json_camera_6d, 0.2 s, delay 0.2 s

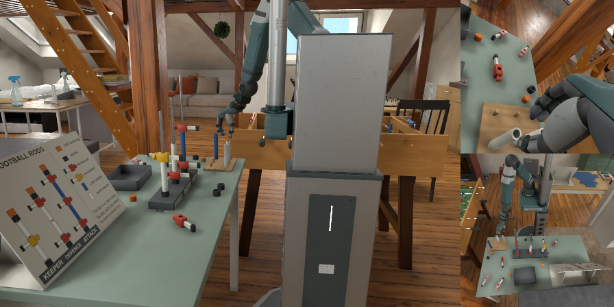R -19 -86 1480, 0 96 29, -72 -20 67, 34, tips 15 22 125, 21 71 125, 4 71 126. Base. Camera 504, 0 -96 -28
{"arm": {"position": [-0.019, -0.086, 1.480], "rotation": [-0.698, 0.205, -0.686, -0.716, -0.199, 0.669], "gripper": 0.034, "thumb": [0.015, 0.022, 0.125], "index": [0.021, 0.071, 0.125], "middle": [0.004, 0.071, 0.126]}, "base": [0.000, 0.000, 0.000]}

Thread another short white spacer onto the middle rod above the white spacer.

{"arm": {"position": [-0.019, -0.063, 1.488], "rotation": [-0.697, 0.206, -0.686, -0.717, -0.201, 0.668], "gripper": 0.034, "thumb": [0.015, 0.022, 0.125], "index": [0.021, 0.072, 0.126], "middle": [0.004, 0.071, 0.126]}, "base": [0.000, 0.000, 0.000]}
